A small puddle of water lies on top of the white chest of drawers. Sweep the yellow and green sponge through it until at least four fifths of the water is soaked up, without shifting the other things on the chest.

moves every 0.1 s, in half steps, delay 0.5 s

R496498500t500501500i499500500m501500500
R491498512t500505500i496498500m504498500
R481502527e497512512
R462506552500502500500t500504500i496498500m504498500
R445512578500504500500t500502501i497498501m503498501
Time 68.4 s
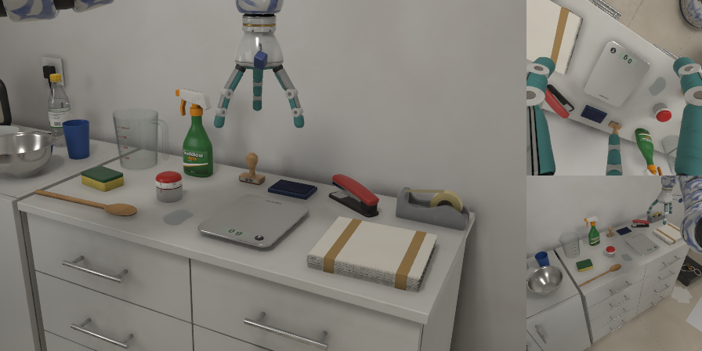C521 R498569510500600500412500547142t500418647i571541647m429541647e444503472

R428518597t500511503i485491504m515491504
R417520606500506500500t500504501i494496502m506496502
R409522610t500511502i485491503m515491503
R405520608502506500500t500498499i502501499m498501499e447516572
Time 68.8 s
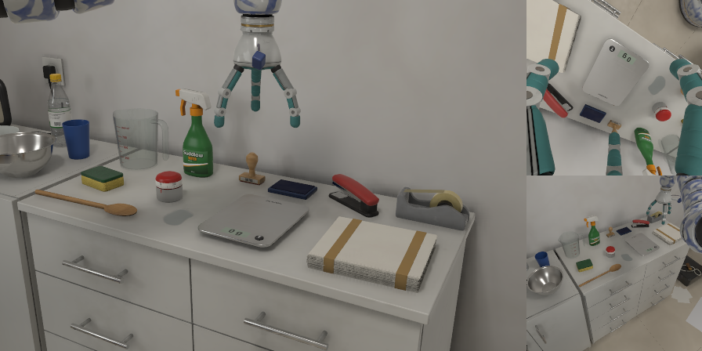C521 R496570513500600500412500547139t500423647i567539647m433539647e444504473

R401520606t500506500i493496500m507496500
R397520604502506498500t500492497i511507496m489507496
R393522599i510506497m490506497
R392522595500504500500
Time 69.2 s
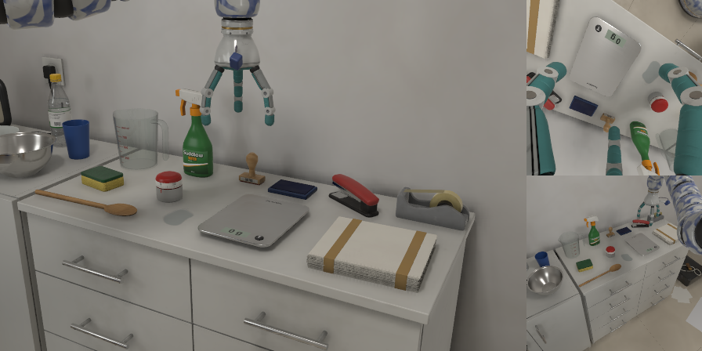C521 R486573528500600499413500549120t500430649i558533650m442533650e439507481

R388522591500504500500
R386520589500506500500
R382520587e427516561
R380520583500506500500e423512561
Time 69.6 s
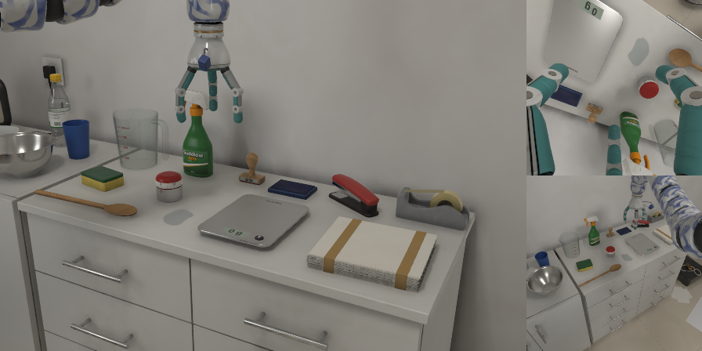C521 R471576545500600500414500552119t500430648i557533649m443533649e431510492

R376522579
R375522575500506500500
R373526568
R375532563502506500500
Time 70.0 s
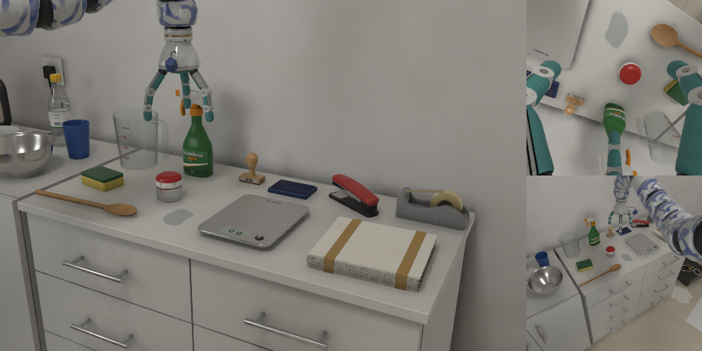C521 R453580560500600500416500554134t500425646i565537647m435537647e421513503

R375546559
R380560553500506500500
R388576545
R398594538500504500500
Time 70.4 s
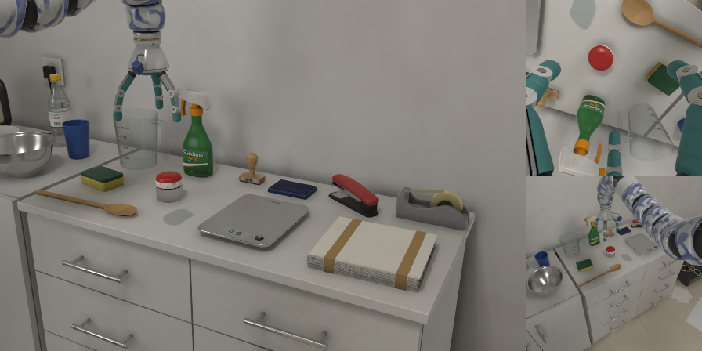C521 R434584573500600500417500556134t500425646i565538647m435538647e409516512

R417606528502504498500e423542527
R433618519502506500500
R453606514
R470590507
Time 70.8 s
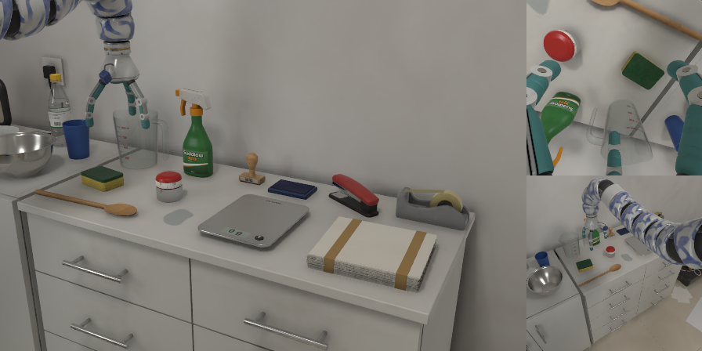C521 R415592583500600500419500559134t500425646i565538647m435538647e396521519

R482558503500502498500
R490532500
hold
hold
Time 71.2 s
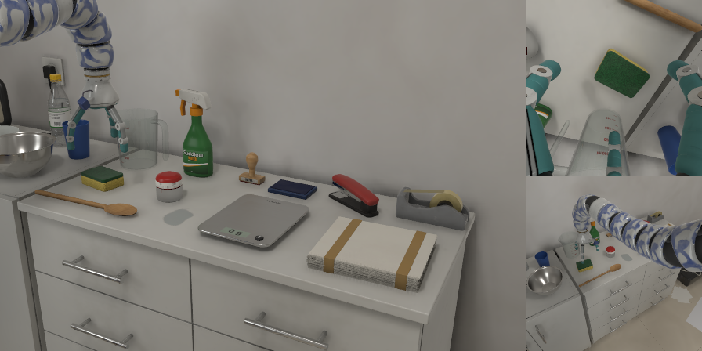C521 R402609588500600499421500561134t500425646i565538647m435538647e384527525

hold
R500500498
R500504498t500509501i494497500m506497500
R504524498t500514501i490494500m510494500
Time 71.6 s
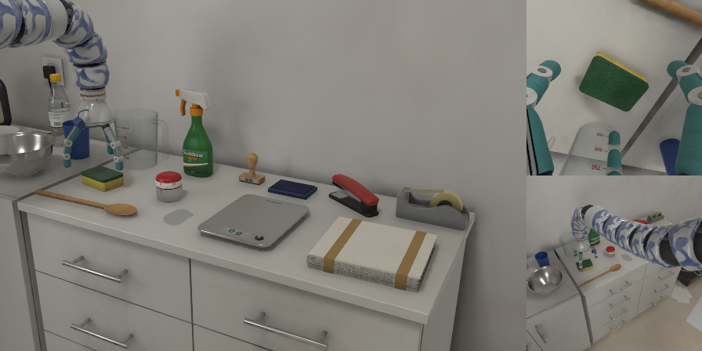C521 R399619589500600500421500562134t500425646i565538647m435538647e378530528

R506544496502498500500t500512500
R506554496t500507500i491494500m509494500
R502550500502498500500t500503500i490494500m510494500
R498534500t500503500i490494500m510494500
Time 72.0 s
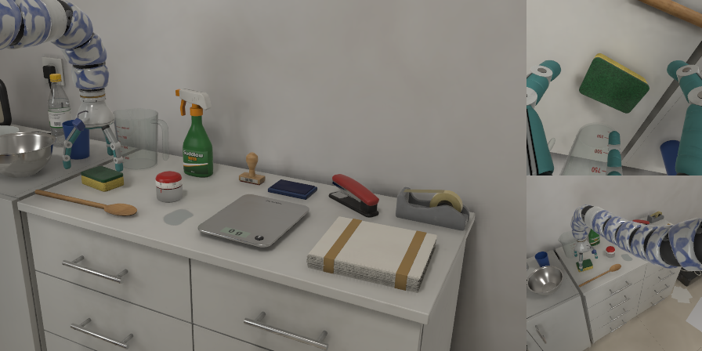C521 R399619589500600500421500562134t500425646i565538647m435538647e378530528

R498516502t500505500i490495500m510495500
Rt500507500i490494500m510494500
Rt500508500i490494500m510494500
R498502496t500509500i490494500m510494500
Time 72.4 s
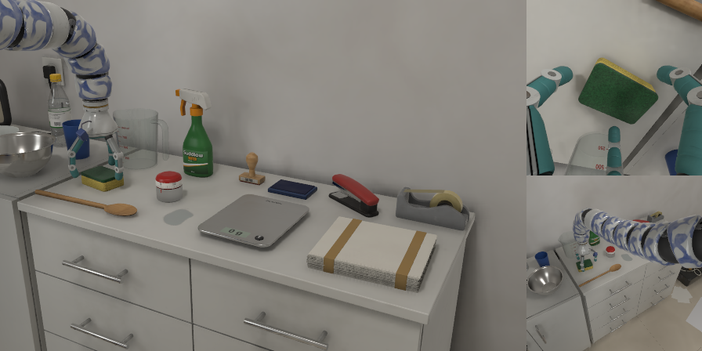C521 R400626588500600500421500561108t500438647i553531647m446531647e378531530

Rt500508500i490494500m510494500
Rt500510500i495498500m505498500
Rt500512500i495497500m505497500
Rt500512499i495498499m505497499
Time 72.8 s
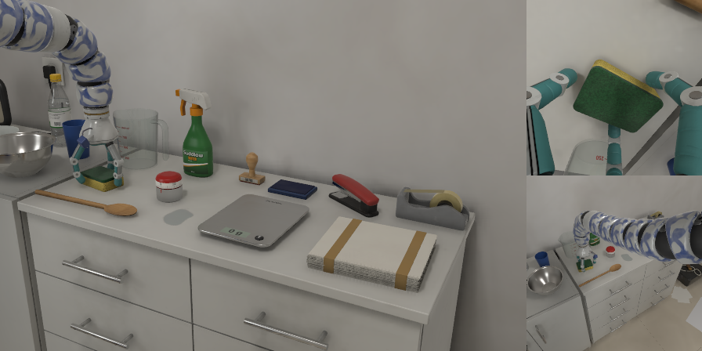C521 R400629589500600500421500561085t500445647i542524647m458524647e377531532

Rt500502499m505497499
Rt500505498i489494497m511494497
Rt500508498i485491496m515492496
Rt500510498m515492496
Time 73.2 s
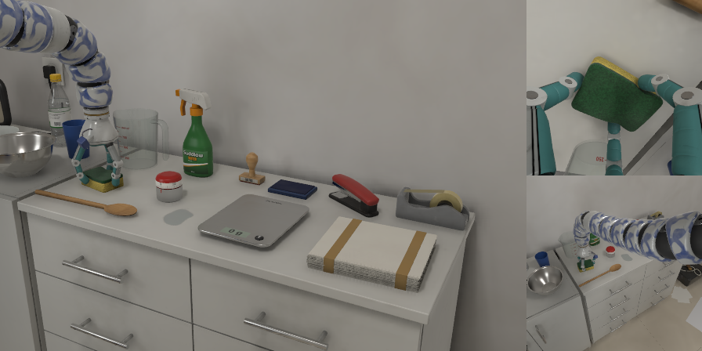C521 R400630588500600500421500561070t500453647i535520647m464520647e377531532

Ri488493497
R496496498t500509499i489494497m512493497
Ri489494497
Rt500508499i489494497m511494497
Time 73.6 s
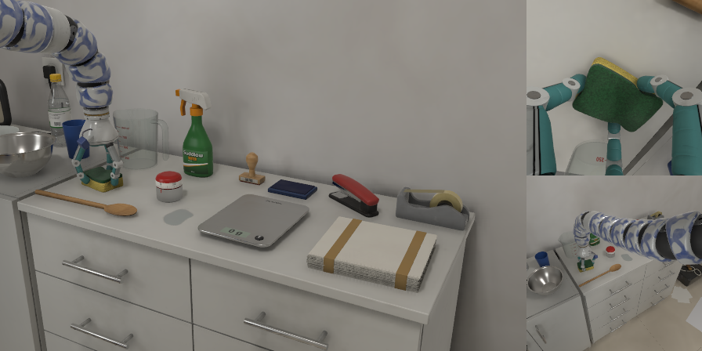C521 R400630588500600500421500561063t500457646i532519646m467519647e377531532

Rt500508498i489494497m511494497
Ri491495497m509495497
Rt500505499i493496498m507496498
Rt500503500i496498499m504498499
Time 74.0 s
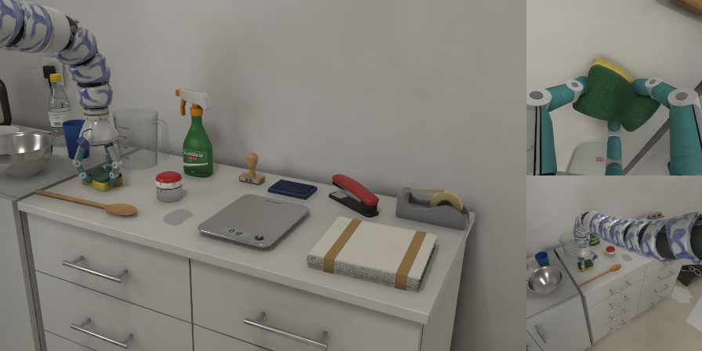C521 R400630588500600500421500561052t500462646i528516646m473516646e377531532

R498486498t500501500i497499500m503499500
R498468496500502500500i497499500m503499500e502494490
R505452488500504500500i497498499
R513444475500506500500i495497498e522498457
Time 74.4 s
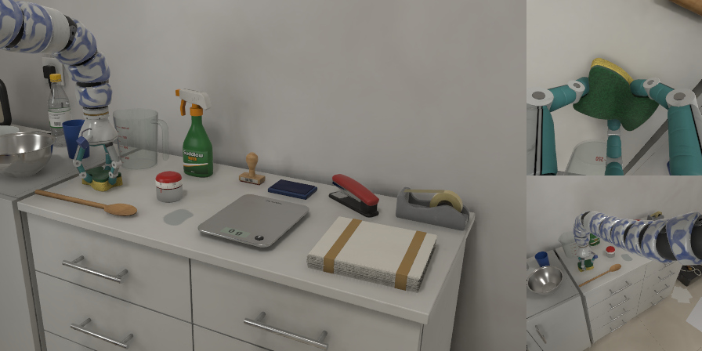C521 R400630588500600500421500561049t500463646i526515646m474515646e377532531

R518444463500506500500t500505499i492496498m508496498e534504445
R526450449500506500500t500507499i489494497m510494497e547506434
R535460437500508500500t500508498m511494496
R539474424500508500500
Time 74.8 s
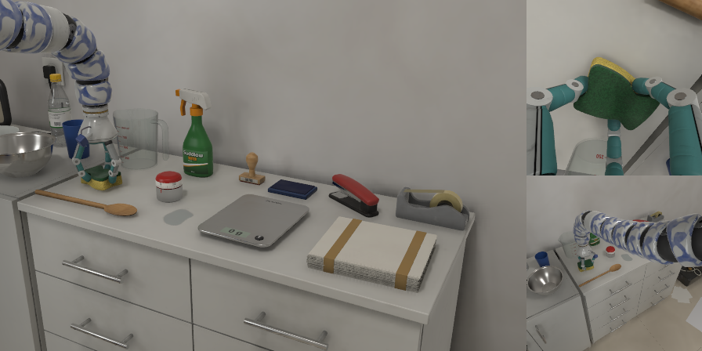C521 R400627588500600500421500562055t500461647i529516647m471517647e377532530

R548486410500508500500t500505499i493496498m508496498
R559494395498510502500t500503500i494497499m505497499
R567498387498510502500t500502500i496498499m504498499
R575500381498512502500m504498499
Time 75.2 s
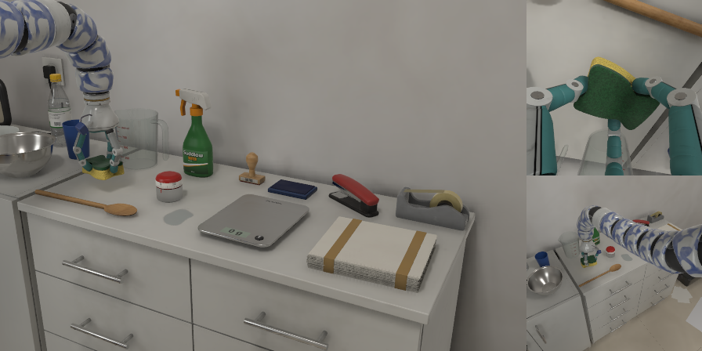C521 R404619582500600501423500564054t500461647i528516647m472516647e382533521

R579498383500512500500t500503500i496498499m504498499
R581500383500512502500m504498499
R585500388498512502500t500504499i494497498m506497498
R591500390498512502500t500505499e568490405
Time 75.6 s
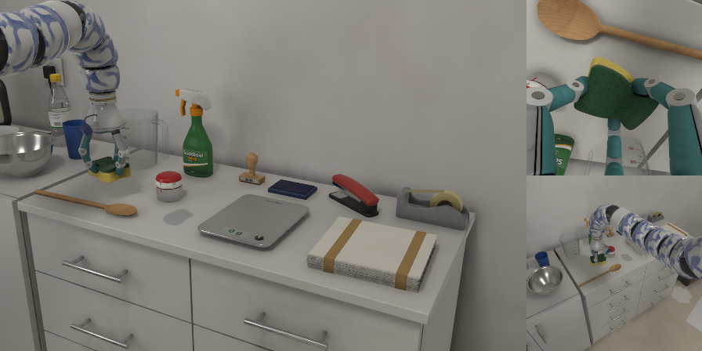C521 R412617568501600500427500568053t500461647i528516647m472516647e394536506

R593506394498510500500m507496498
R593516400500510500500t500506499i492496498m508496498
R582534414500510500500t500507498i491495497m509495497
R561554435500510500500
